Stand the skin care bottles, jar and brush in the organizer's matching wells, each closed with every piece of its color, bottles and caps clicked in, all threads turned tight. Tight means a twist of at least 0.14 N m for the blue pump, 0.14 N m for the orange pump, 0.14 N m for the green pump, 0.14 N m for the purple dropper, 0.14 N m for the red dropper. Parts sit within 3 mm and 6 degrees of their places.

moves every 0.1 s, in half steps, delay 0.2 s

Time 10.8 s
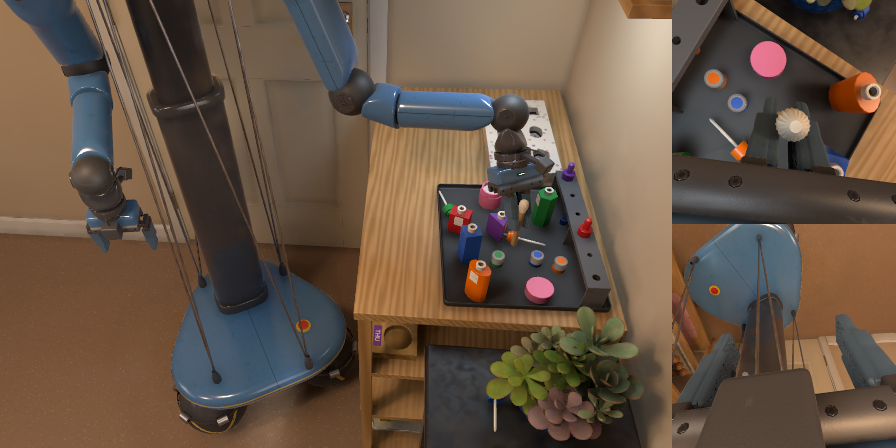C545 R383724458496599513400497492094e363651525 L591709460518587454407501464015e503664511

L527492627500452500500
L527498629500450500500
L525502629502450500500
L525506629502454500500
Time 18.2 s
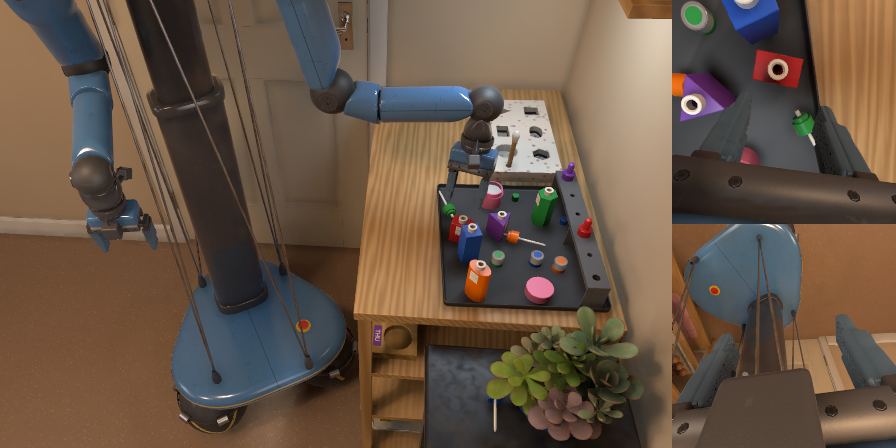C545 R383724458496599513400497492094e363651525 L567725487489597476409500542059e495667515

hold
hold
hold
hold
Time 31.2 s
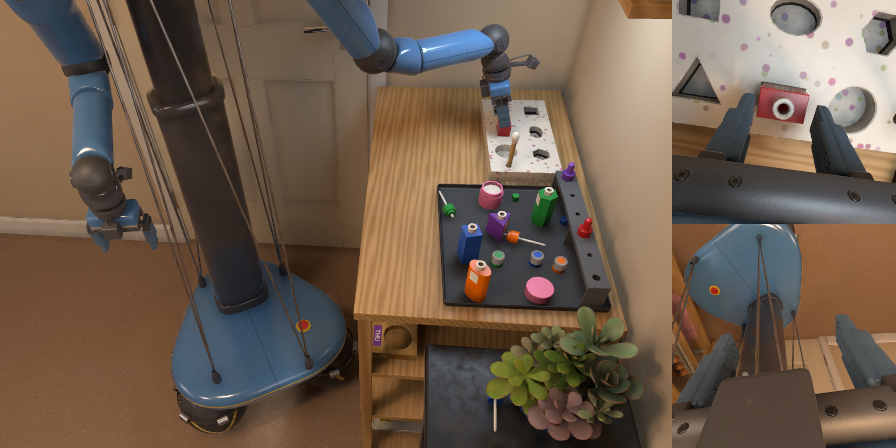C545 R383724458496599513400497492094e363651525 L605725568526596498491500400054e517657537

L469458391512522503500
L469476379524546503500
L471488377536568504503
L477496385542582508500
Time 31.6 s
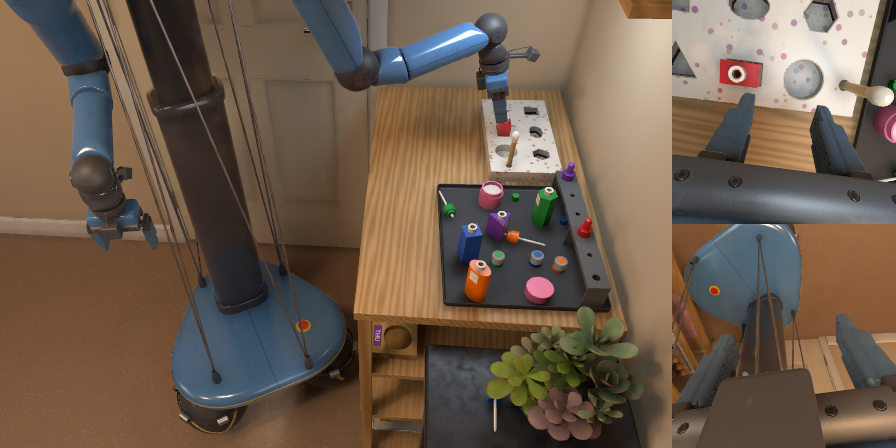C545 R383724458496599513400497492094e363651525 L597711547526597501479507403054e504664525

L478500395544588512500
L480500403543588516500
L482500405545586518500
L480500403545584522500
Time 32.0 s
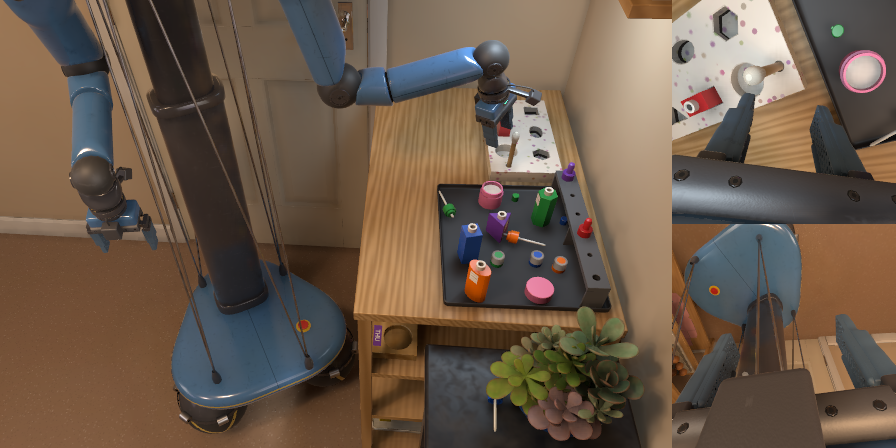C545 R383724458496599513400497492094e363651525 L591710523525595517425530441057e497666517

L480500401545584528500
L478500393543582532500
L479504385541574532500
L481516389531556525500
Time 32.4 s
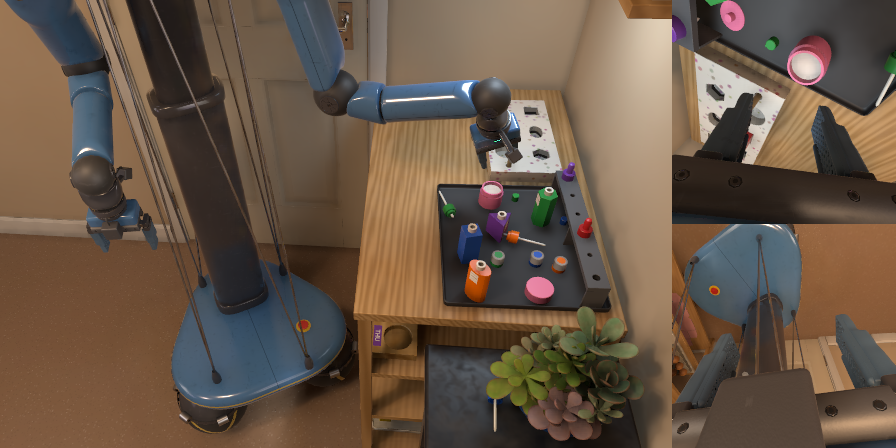C545 R383724458496599513400497492094e363651525 L587710501525591534403523510057e499665509

L486528401519536517500
L495542434510518510500
L503550470
L508546496
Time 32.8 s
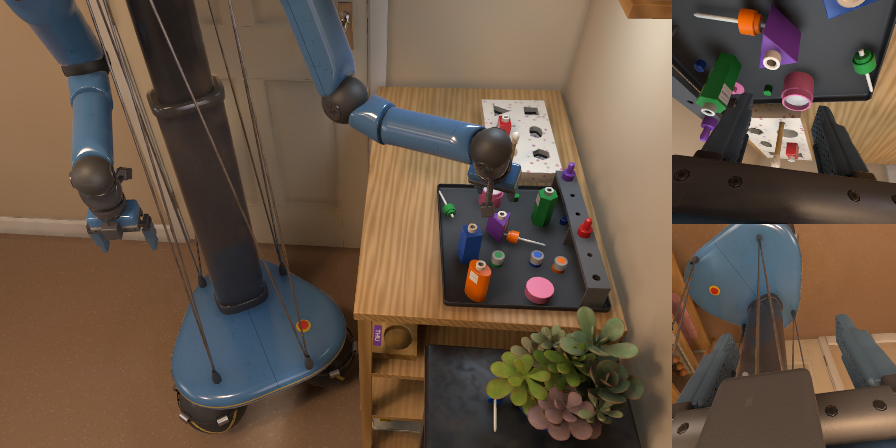C545 R383724458496599513400497492094e363651525 L583713480525586544412502547057e503663500

L510534510
L506516510
hold
hold
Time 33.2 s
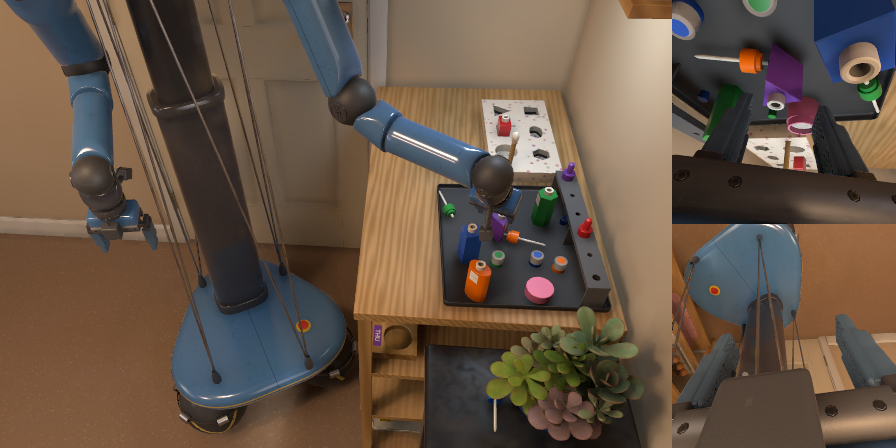C545 R383724458496599513400497492094e363651525 L584724477524586544413499549057e506661497

hold
L506514506498500500500
L509530514
L511534520
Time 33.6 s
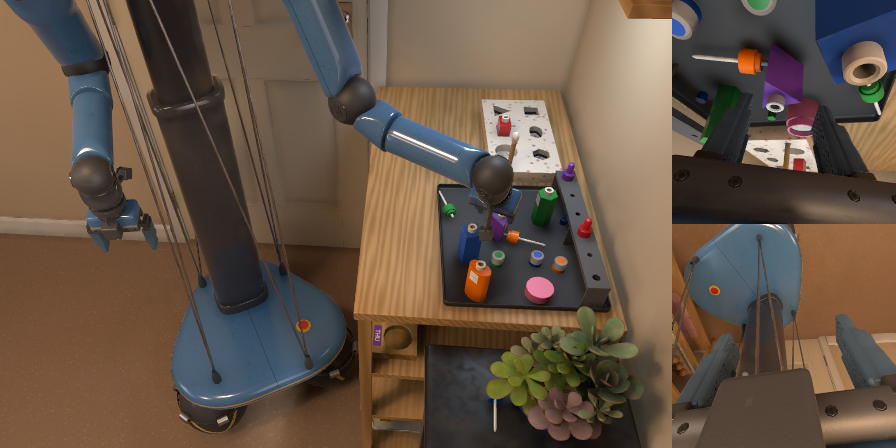C545 R383724458496599513400497492094e363651525 L584724477525586544413500549057e505661498

L511534518
L509530514
L505524512500502500477
L504512508
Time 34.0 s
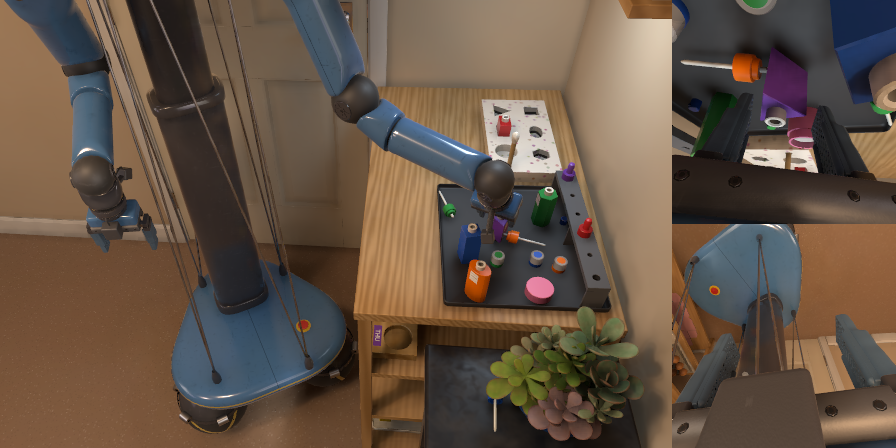C545 R383724458496599513400497492094e363651525 L587732481524587543413500549057e508660498

L500504502
hold
hold
L500498500
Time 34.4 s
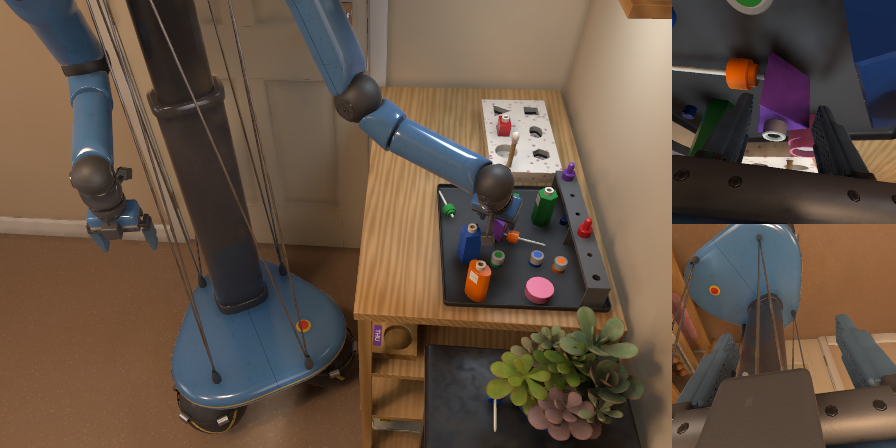C545 R383724458496599513400497492094e363651525 L587734482525587543413500550047e508660498

L500496500
L500486500
L500470500
L500446502500502498490
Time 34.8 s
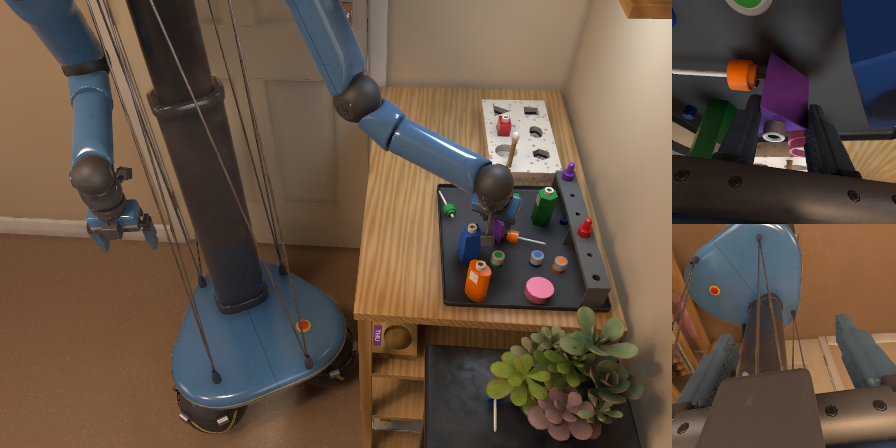C545 R383724458496599513400497492094e363651525 L587734482525587543413500550041e508660498

L500424506
L503404516500506500500
L505392530500508502500
L508398546502510500500
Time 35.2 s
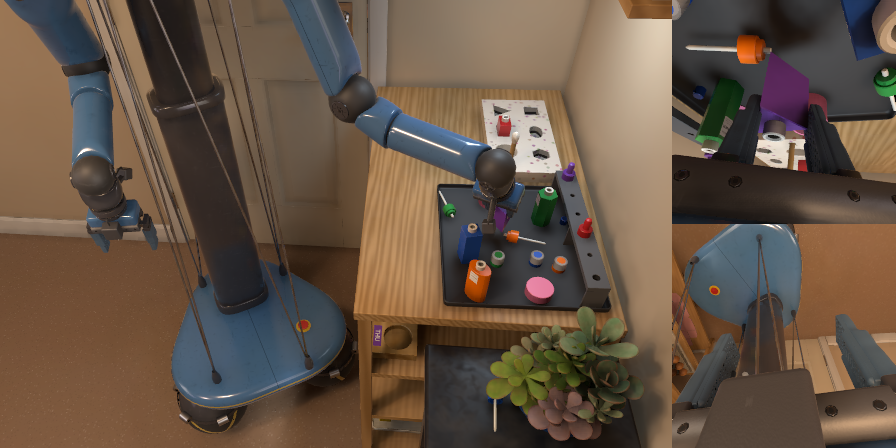C545 R383724458496599513400497492094e363651525 L588720483526587542414501552041e504663501

L511410563502512500500
L515428583502512500500
L518446599502512500500
L521466613502514500500
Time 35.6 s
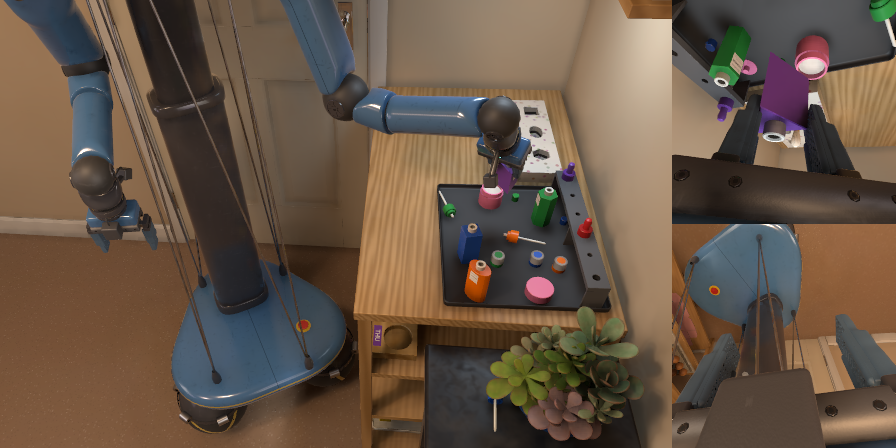C545 R383724458496599513400497492094e363651525 L590698494530587539419501559041e502664507

L523480621500516500500
L523492625500518500500
L523498625502518498500
L523500627502518498500
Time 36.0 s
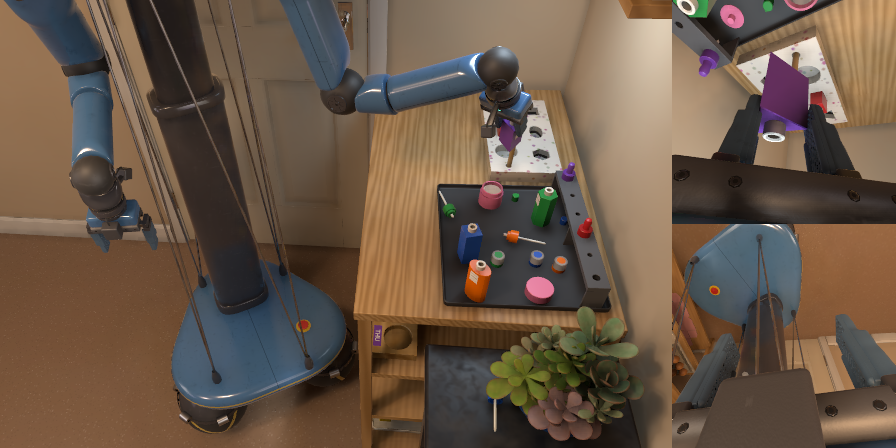C545 R383724458496599513400497492094e363651525 L594692516533587536426501567041e500665513

L523500625502520500500
L523500625500518500500
L523502625500518500500
L523508625502518500500
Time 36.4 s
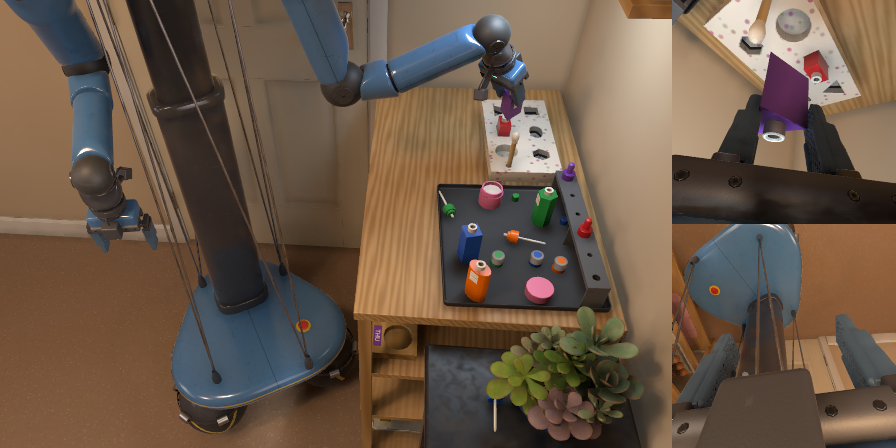C545 R383724458496599513400497492094e363651525 L600692545539587531436501577041e501665521

L523516625502516498500
L521532615500514498500
L520552601500514500500
L517574581500512500500
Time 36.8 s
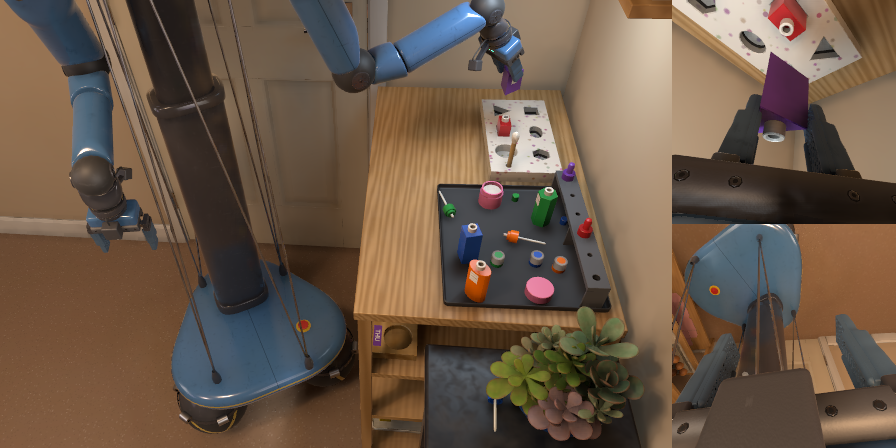C545 R383724458496599513400497492094e363651525 L606695576543587525448501586041e509661533

L512590559500510500500
L507592534500508500500
L503580514
L502560502502502500500
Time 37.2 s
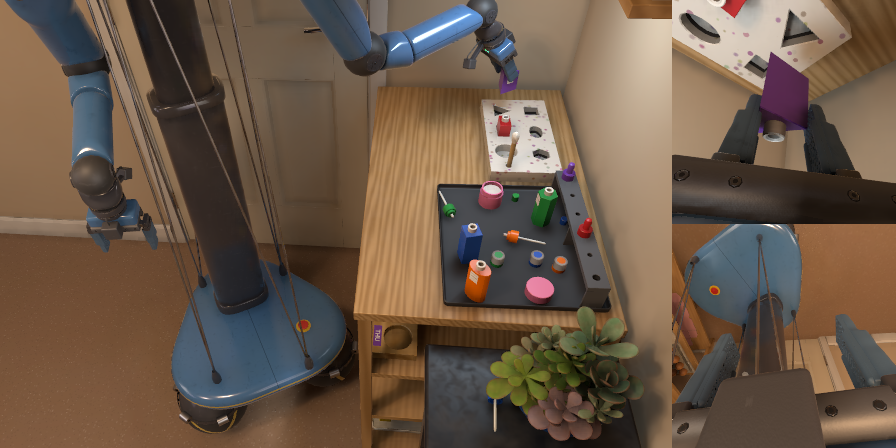C545 R383724458496599513400497492094e363651525 L609712593545587521456501590041e514658541

L500540496
L500518496
L500504498
hold
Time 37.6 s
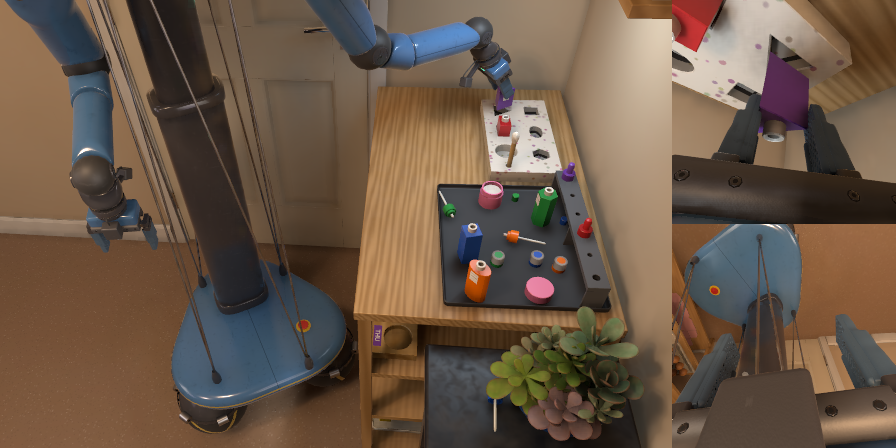C545 R383724458496599513400497492094e363651525 L609724594545587521457500590041e515657542

hold
L498508498
L496516496
L496518498502498498500
L498520500
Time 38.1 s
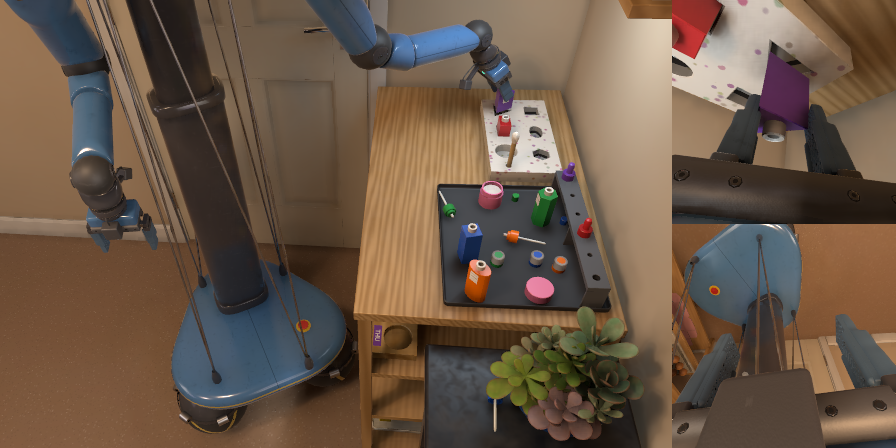C545 R383724458496599513400497492094e363651525 L609726594545587521457500590042e515657542

L500522498500500500500
L500520500
L500524500498500502500
L500526500498500504500
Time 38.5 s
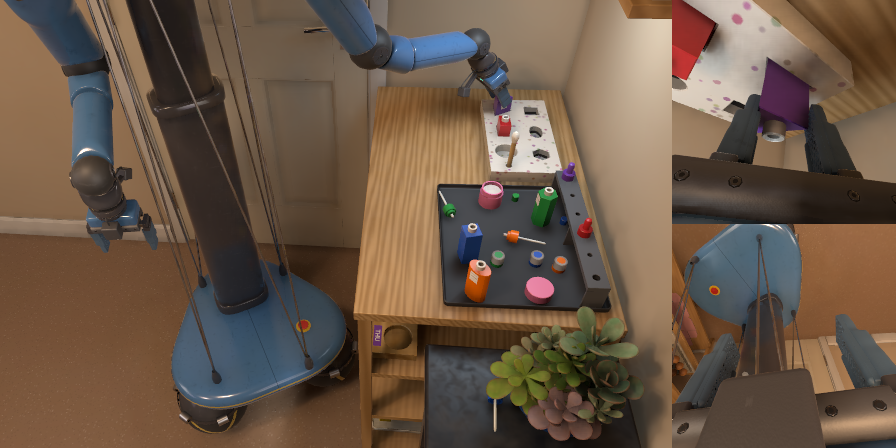C545 R383724458496599513400497492094e363651525 L609730594546586522457500590042e516656542

L498528498498500506500
L498538496496500508500
L498540496
hold
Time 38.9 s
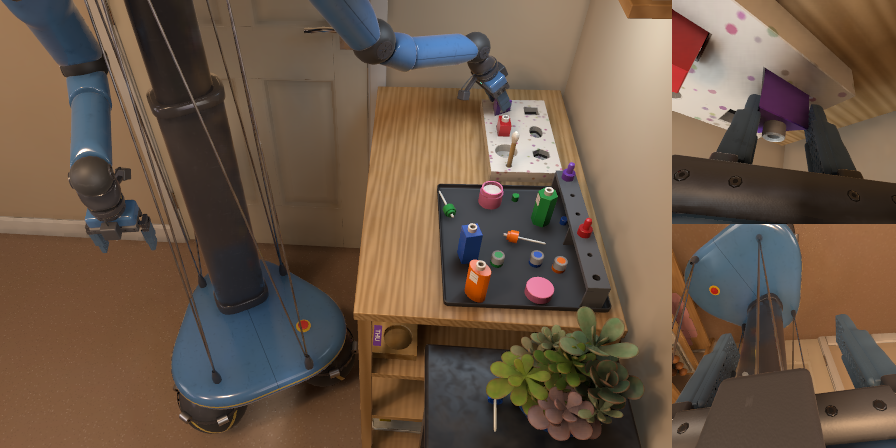C545 R382724457497599514400498492094e363651525 L609732594545587522457500590042e520653544

hold
hold
L498530496498500506500
L498520496498500504500
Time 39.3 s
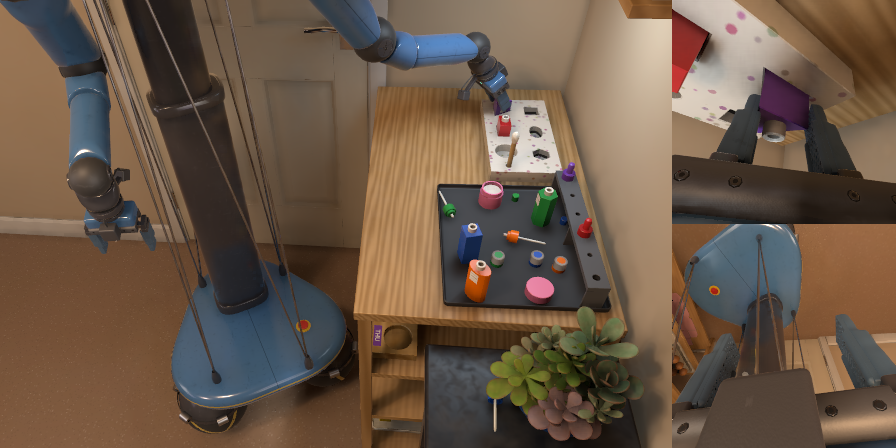C545 R382724457497599514400498492094e363651525 L609732594545587521457500590042e519654544

L498514498498500502500
L500508498500500500510
L500506498500500500509
hold
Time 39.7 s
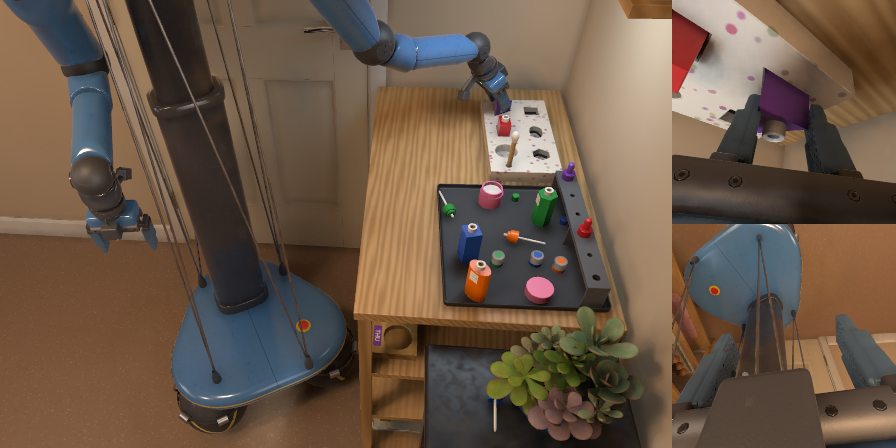C545 R383724458496599513400497492094e363651525 L609732594545587521457500590042e517655543

hold
L502498500
L496488498
L488478494
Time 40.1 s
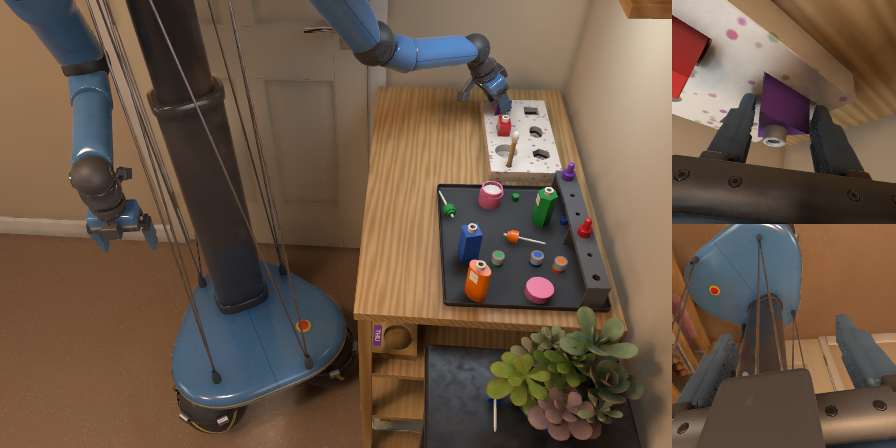C545 R383724458496599513400497492094e363651525 L609733594545587521457500590051e518655543

L480466489500502500500
L475454479500506502500
L472458449502514506500
L472468415503526512507
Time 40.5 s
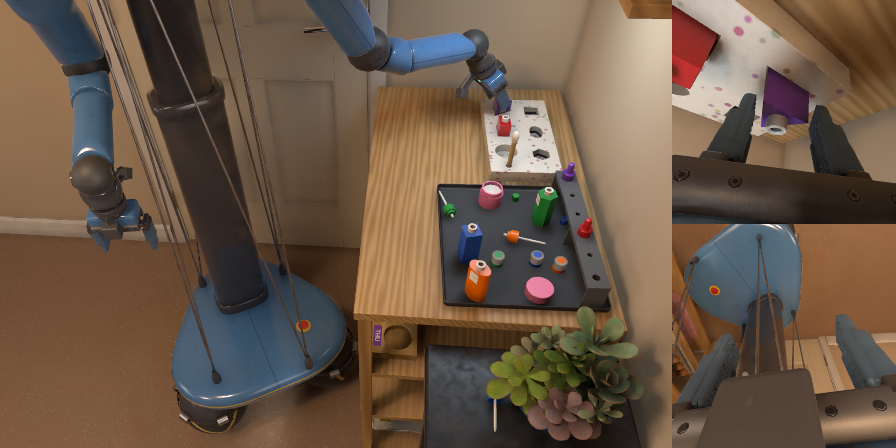C545 R383724458496599513400497492094e363651525 L606727592545587521458500591051e511659539

L469480387505544518500
L469490371505558522515
L472496363503566522500
L472500361501572522516
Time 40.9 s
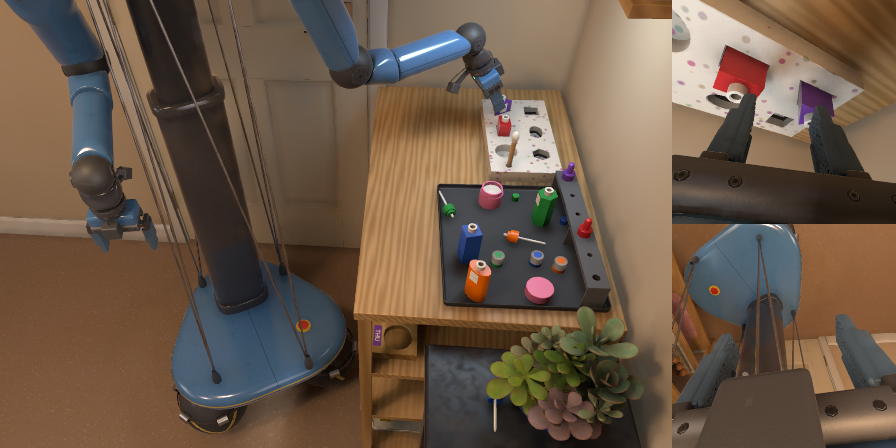C545 R383724458496599513400497492094e363651525 L600721575541590515477495597051e504663532

L472504359499576520500
L474504359497576516500
L476510361495572512500
L478514365494564508500
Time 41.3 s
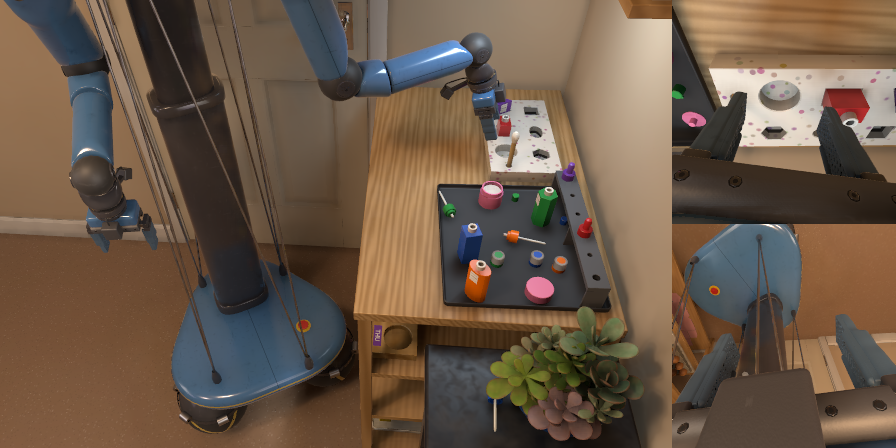C545 R383724458496599513400497492094e363651525 L592720541528596495538493592067e498666523

L483522381492550504500
L488532407494534502500
L494536444496520502500
L501530474
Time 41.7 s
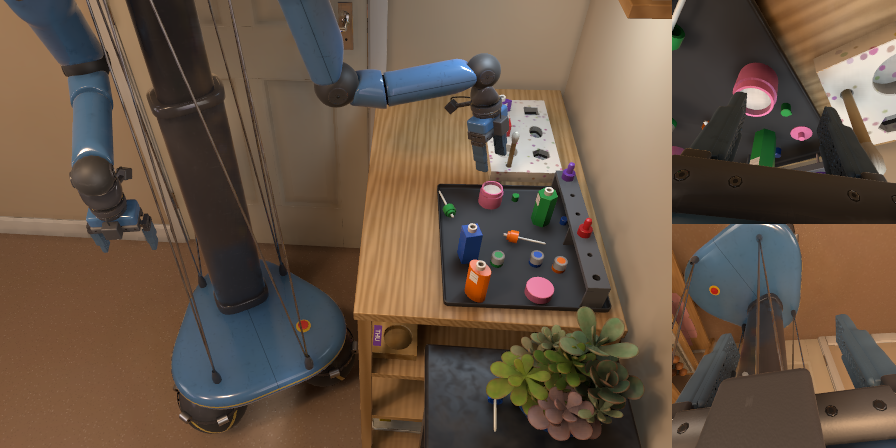C545 R383724458496599513400497492094e363651525 L588723516519597483571498570067e497666520

L504518492498502500500
hold
hold
hold
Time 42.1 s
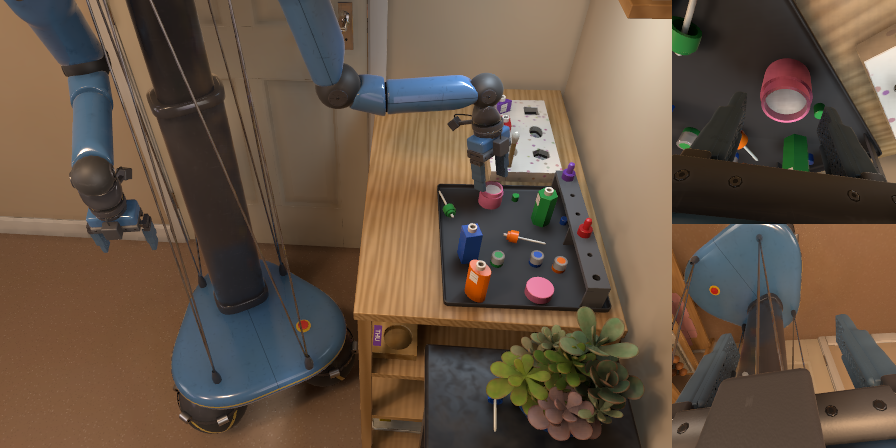C545 R383724458496599513400497492094e363651525 L587730508516596480577500564067e498666519

L502514496
L506530494502500500500
L508536494
L506530494500500500481
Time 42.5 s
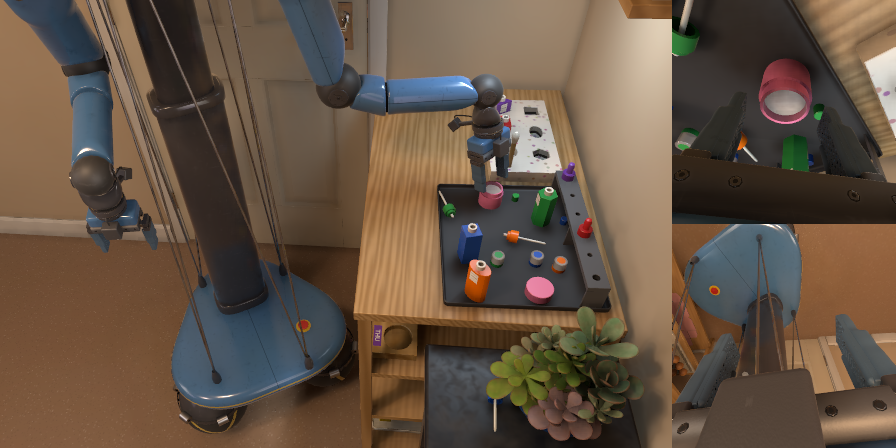C545 R383724458496599513400497492094e363651525 L588732508516597480577500564067e499666519

L502518496
hold
hold
hold
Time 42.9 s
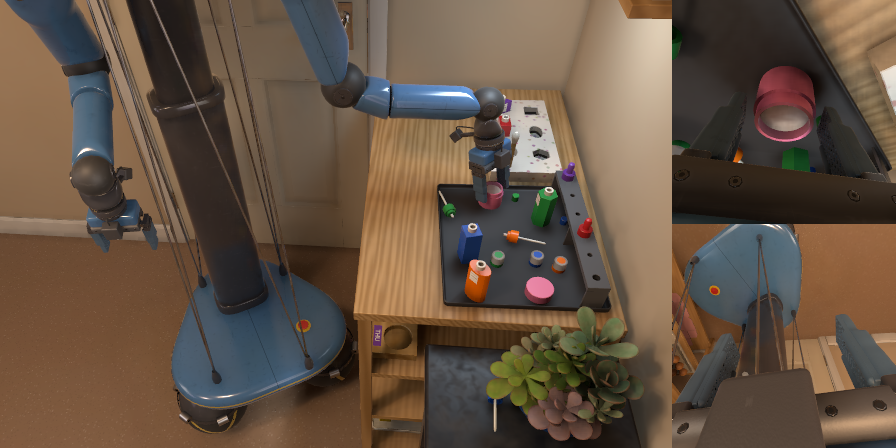C545 R383724458496599513400497492094e363651525 L589737507516597480577500564059e501665519

hold
L500496500500500500493
L500482500
L500464500
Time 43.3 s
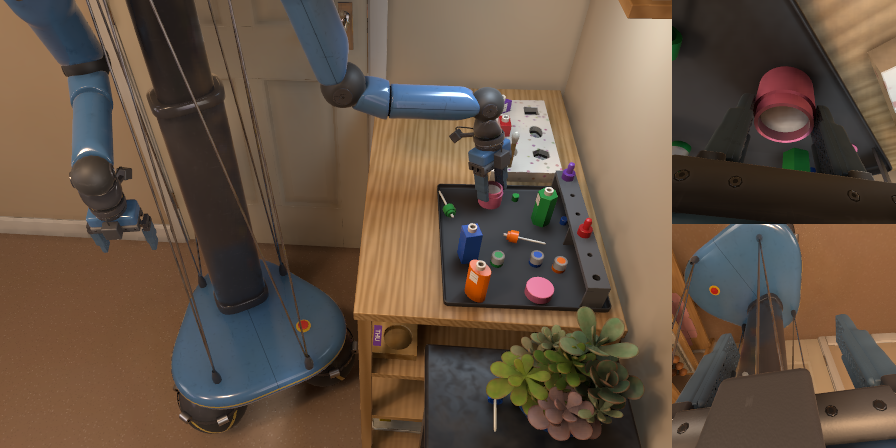C545 R383724458496599513400497492094e363651525 L589737507516597480577500564054e501665519

L500438502500498500504
L500412504500496500500
L504388508500494500500
L507372516500492500500
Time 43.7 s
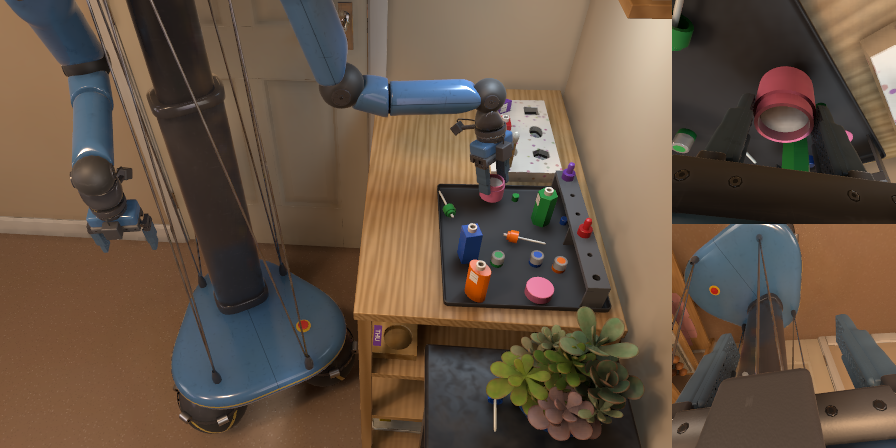C545 R383724458496599513400497492094e363651525 L589727507517597480576500564054e499666519

L513372531500490502500
L518384543500488502500
L526406559500488500500
L531434573500490500500
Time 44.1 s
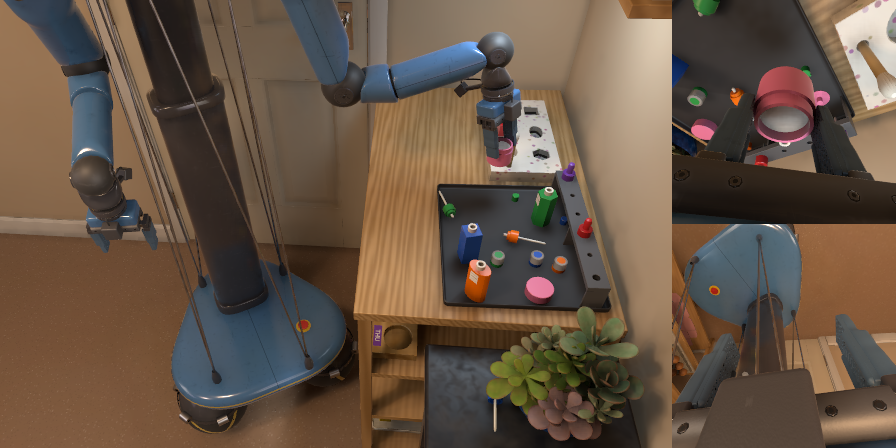C545 R383724458496599513400497492094e363651525 L591700512518597482572500569054e505664520

L536468588500490500500
L538500596500490500500
L534536588500490500500
L531568573500490500500
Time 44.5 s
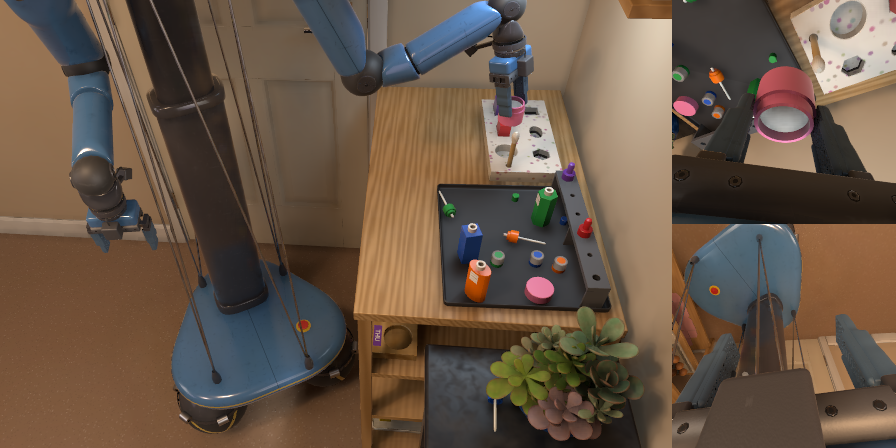C545 R383724458496599513400497492094e363651525 L598688529519597483566500575054e514660527

L524600555500490498500
L516618539502490498500
L507614522502492498500
L502598510502494498500
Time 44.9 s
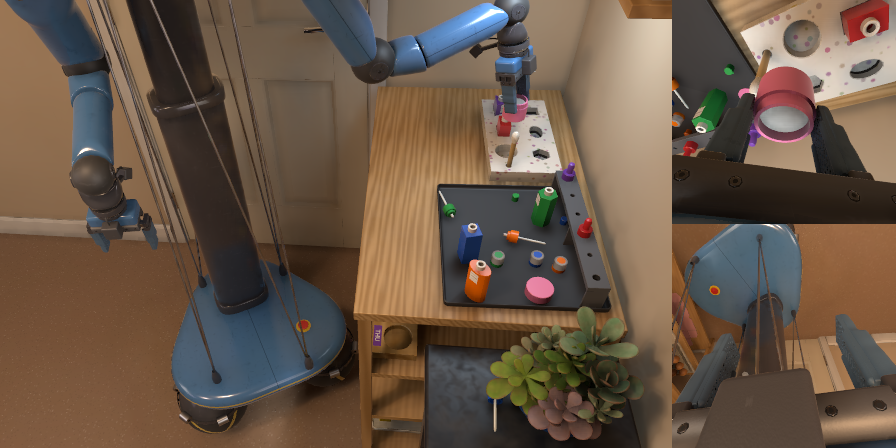C545 R383724458496599513400497492094e363651525 L605706544520597484560501580054e517658531

L500572502
L500546500
L498520500500500500500
L498504498
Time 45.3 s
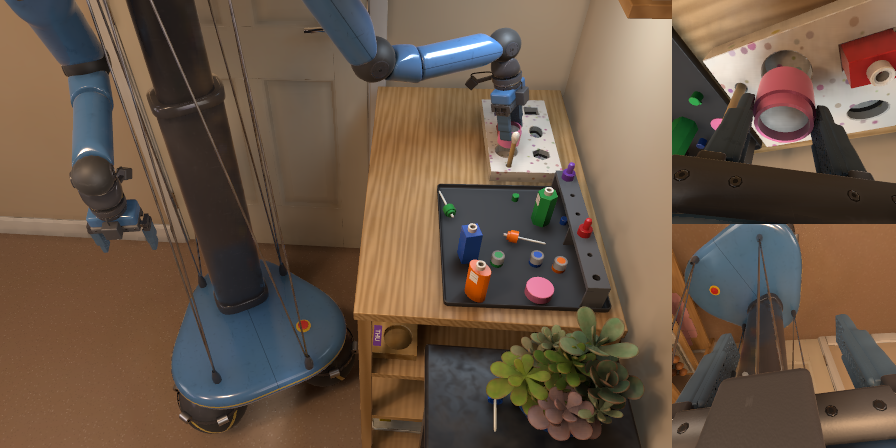C545 R383724458496599513400497492094e363651525 L606725546521597485557500582054e517658531

hold
hold
L500508500
L500516500
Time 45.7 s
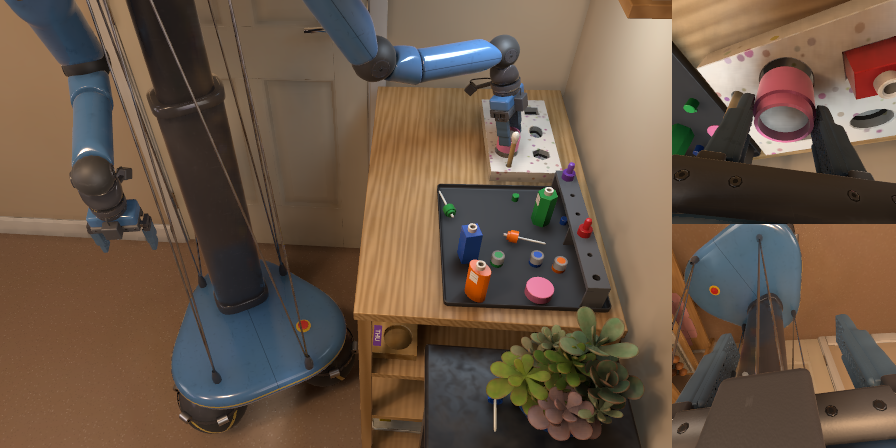C545 R383724458496599513400497492094e363651525 L605727546521597485557500582054e517658531

L500518500
L500520500
L500520500
L500520500
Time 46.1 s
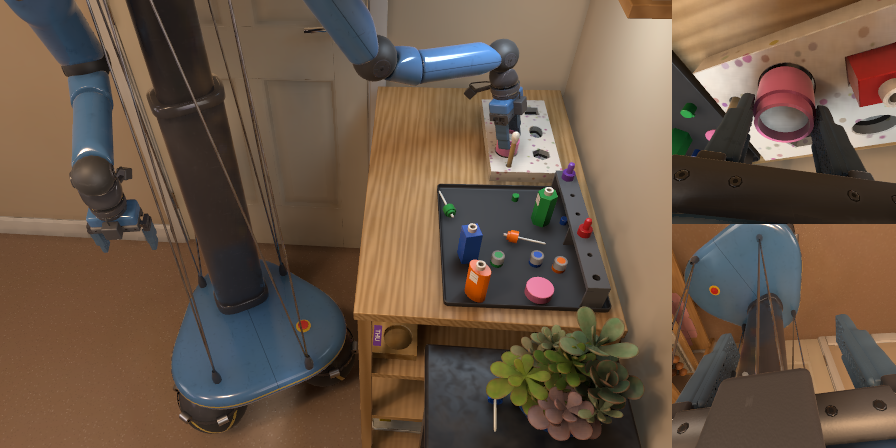C545 R383724458496599513400497492094e363651525 L605730546521597485557500582054e518657532

L498520500
L500518500
hold
hold
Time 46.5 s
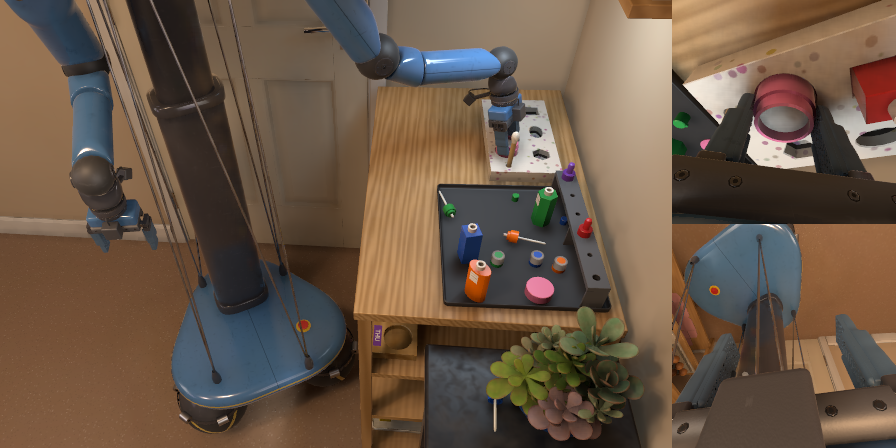C545 R383724458496599513400497492094e363651525 L605734546521597485557500582054e519657532

L498502500
hold
hold
L498502500500500500510
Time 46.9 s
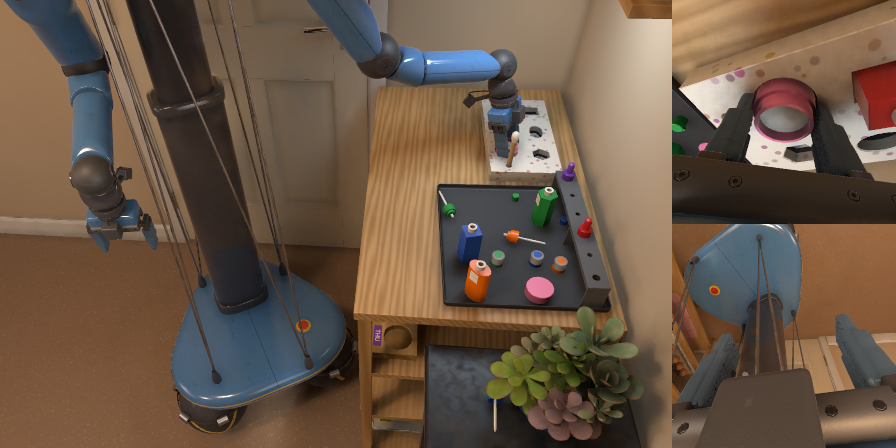C545 R383724458496599513400497492094e363651525 L606735546521597485557500582054e520656532

L498502500500500500509
hold
hold
L500498500
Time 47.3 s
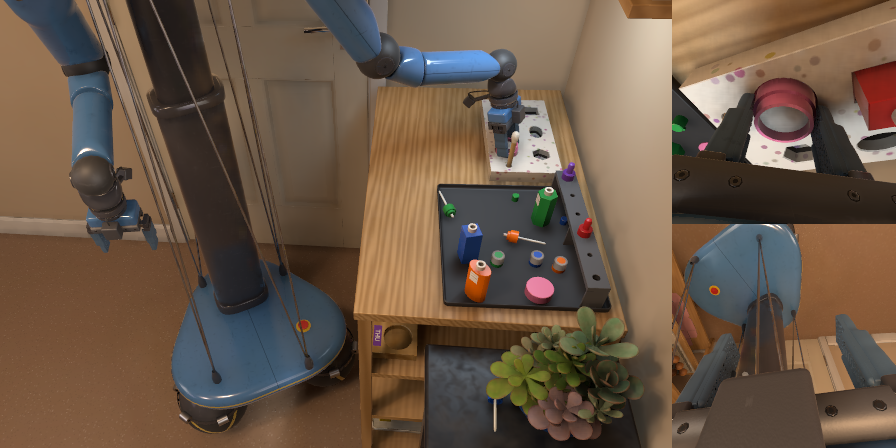C545 R383724458496599513400497492094e363651525 L605736546521597485557500582062e519657532

L498488502
L496474502
L492456504504508498500
L488438501510520494497
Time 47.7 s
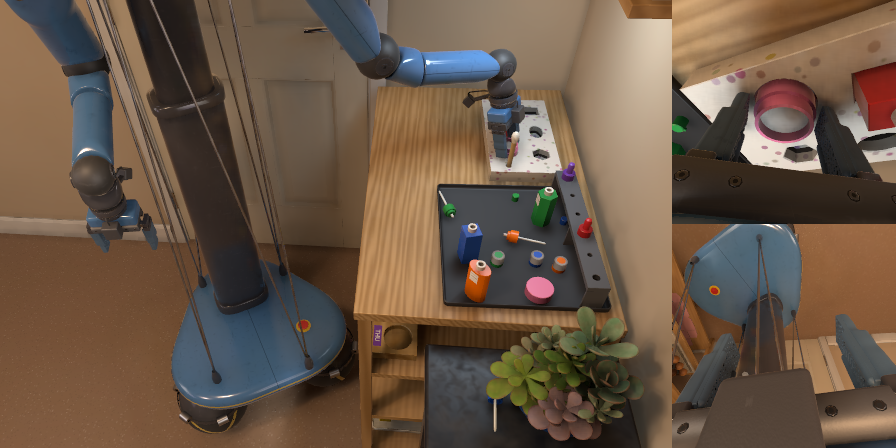C545 R383724458496599513400497492094e363651525 L605734547521597485557500582063e518657532

L489424488518536491500
L489418470524550489497
L492428448530562489500
L497442426536572490496
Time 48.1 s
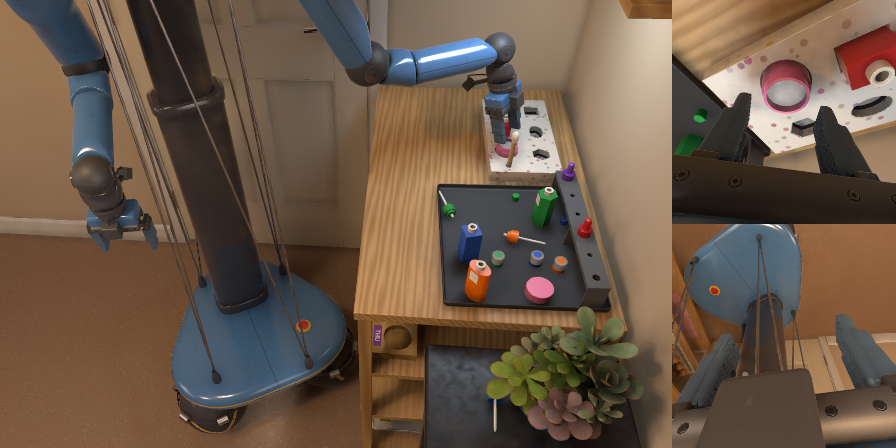C545 R383724458496599513400497492094e363651525 L603722546524597489569491572060e513660529

L504462412540578490500
L508476408542582492500
L512488406546582496500
L512494406548580498500
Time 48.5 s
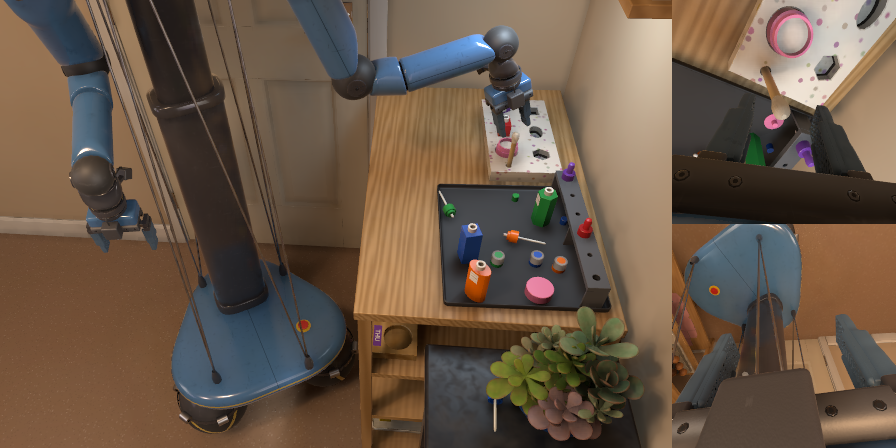C545 R383724458496599513400497492094e363651525 L602708528531595503594469513053e505664520

L512500402548578502500
L514502399548576504497
L518506399546568506497
L518514405540556506497
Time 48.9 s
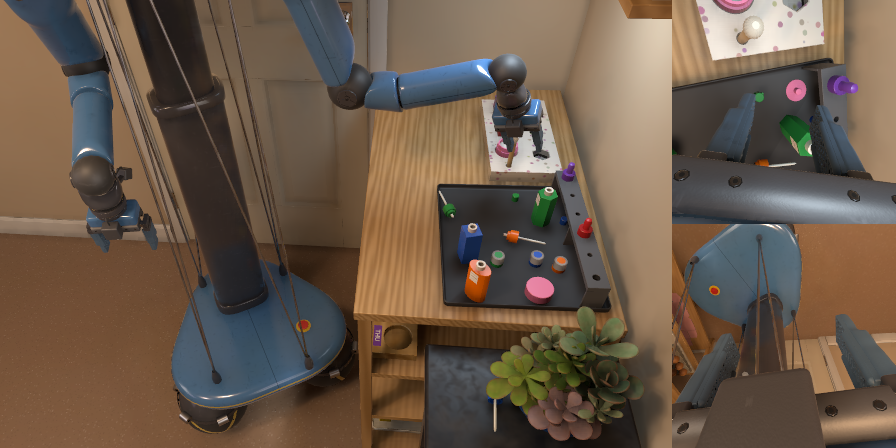C545 R383724458496599513400497492094e363651525 L604707510537592515585474453053e505664514

L521522427526540505497
L520530457516524505500
L517530485508512500500
L514524503
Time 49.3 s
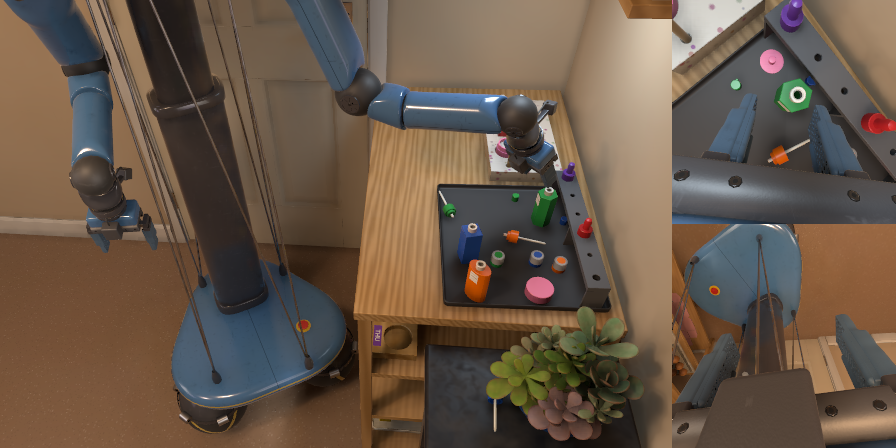C545 R383724458496599513400497492094e363651525 L608710490542587525556497417050e510661505

L508512504498500500500
hold
hold
L504516506
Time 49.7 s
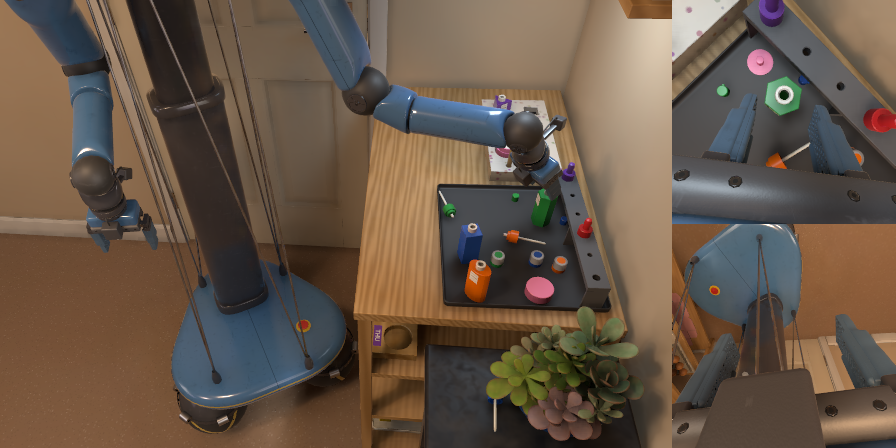C545 R383724458496599513400497492094e363651525 L611715488543587526552500414050e513660503

L512532510
L516536511
L518536511
L516532511
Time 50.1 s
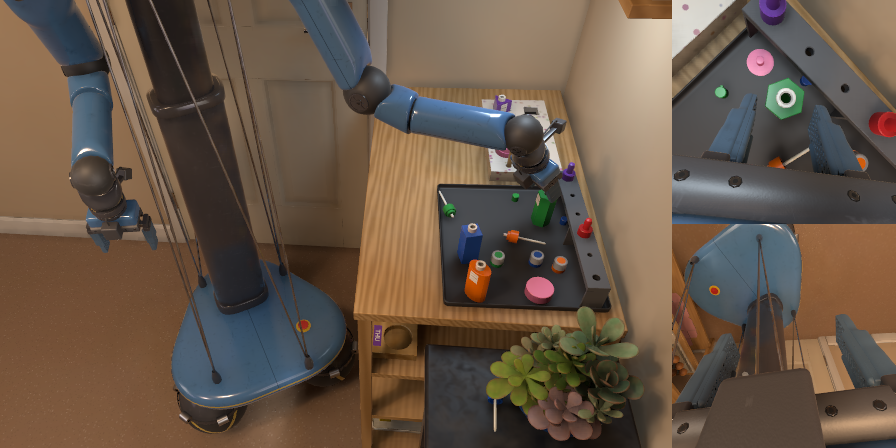C545 R383724458496599513400497492094e363651525 L612719489543587526552500415050e514659504

L512524508500500500479
L506512504
hold
hold
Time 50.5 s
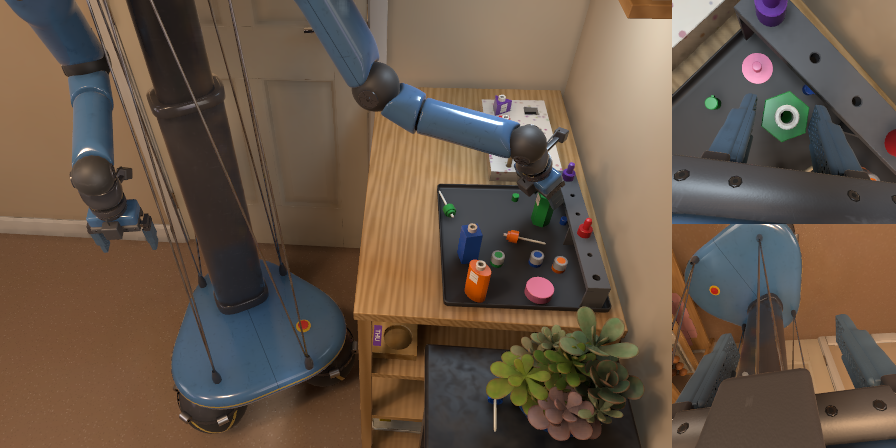C545 R383724458496599513400497492094e363651525 L616726491543587526552500415050e518657503

hold
hold
L500496500
L500486500500500500490
L500470500
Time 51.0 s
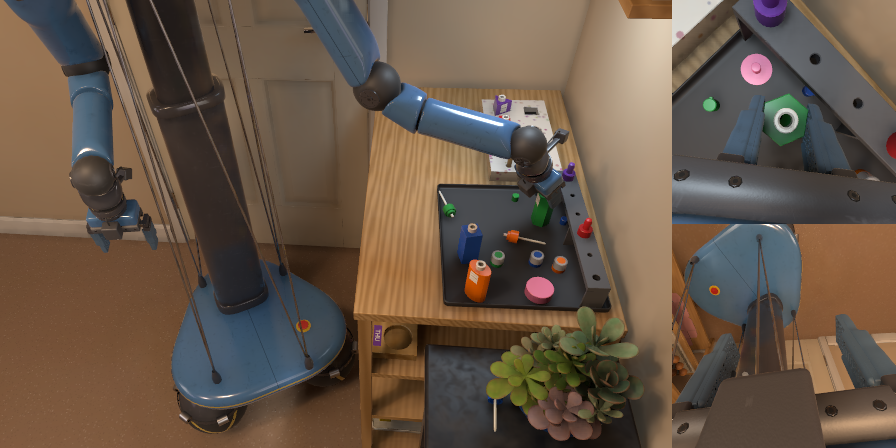C545 R383724458496599513400497492094e363651525 L616727491543587526552500415036e518657503

L500448504
L501430512
L507420534500502500500
L512422559500504500500
